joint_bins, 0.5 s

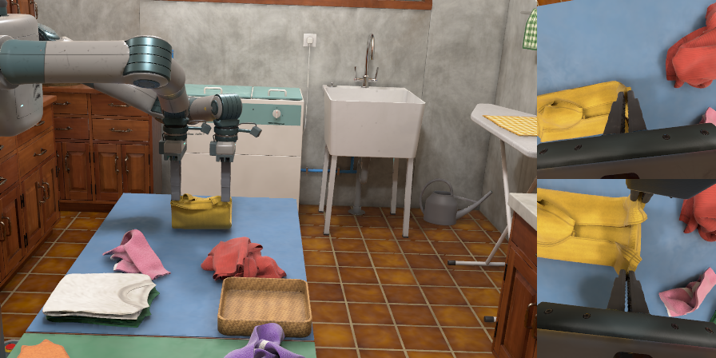R joints 95 9 -117 104 -91 65 -87, 518 17 901, 0 -2 -100, 1 -100 2, 5. L joints 62 11 -63 79 -121 102 58, 659 17 902, 0 -2 -100, 0 -100 2, 6. Torso joints 772. Base. Camera 766 -1650 1476, 1 95 -30, 100 0 3

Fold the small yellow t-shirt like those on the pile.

136 94 139 98 153 151 125 14 133 161 136 153 154 125 123 14 128 128 128 128
